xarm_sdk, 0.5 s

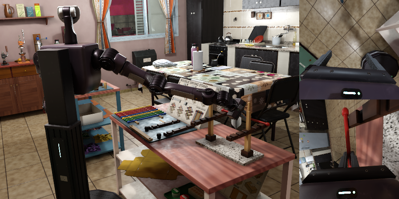R 265 -951 168, 47 -61 -64, -53 39 -76, 11. L 386 461 66, 13 9 -99, 0 -100 -9, 110. Base. Camera -1305 -993 725, 89 35 -27, 35 -93 -5
right.set_servo_cartesian([264.8, -951.4, 167.9, -130.3, -7.8, -135.7])
right.set_gripper_position(82)
left.set_servo_cartesian([386.1, 461.4, 65.7, -175.0, -7.2, -0.3])
left.set_gripper_position(850)
base.move(0.0, 0.0, 0.0)

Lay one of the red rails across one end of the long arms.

right.set_servo_cartesian([264.9, -950.6, 153.2, -130.4, -7.8, -135.7])
right.set_gripper_position(2)
left.set_servo_cartesian([386.2, 461.5, 65.7, -175.1, -7.2, -0.3])
